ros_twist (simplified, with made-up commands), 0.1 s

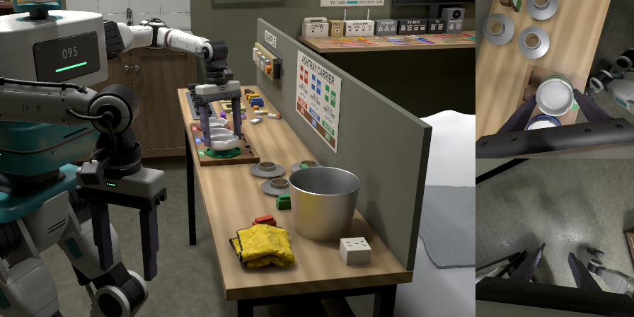R 549 -347 128, 0 0 -100, -100 -9 0, 70. L 311 425 62, 13 -8 -99, -50 -87 0, 95. Base. Camera 1042 -943 606, -42 83 -36, 90 45 0

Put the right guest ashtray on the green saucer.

right_twist: {linear: {x: 0.000, y: 0.000, z: 0.000}, angular: {x: 0.00, y: 0.00, z: 0.00}}
right_gripper: {position: 0.070}
left_twist: {linear: {x: 0.006, y: -0.010, z: -0.036}, angular: {x: 0.00, y: 0.00, z: 0.00}}
left_gripper: {position: 0.085}
cmd_vel: {linear: {x: 0.000, y: 0.000}, angular: {z: 0.00}}
